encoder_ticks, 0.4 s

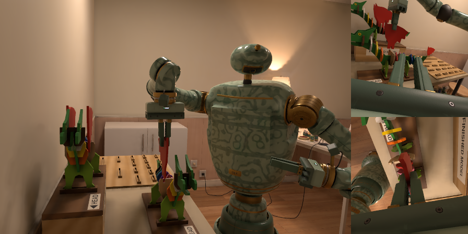R joints 109 2 -80 54 -134 129 -49, 589 -20 256, -2 2 -100, 82 -58 -3, 6. L joints -17 49 18 124 -49 60 -103, 388 245 213, 40 -90 16, -92 -40 1, 17. Torso joints 261. Base. Camera 1151 506 428, -75 -65 -12, -66 75 4
3290,2075,1137,2659,519,3518,1492,6,1858,2601,2257,3457,1492,2732,874,17,261,0,0,2048

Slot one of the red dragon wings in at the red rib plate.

3285,2078,1139,2658,521,3514,1491,0,1859,2601,2257,3456,1492,2732,874,17,261,0,0,2048
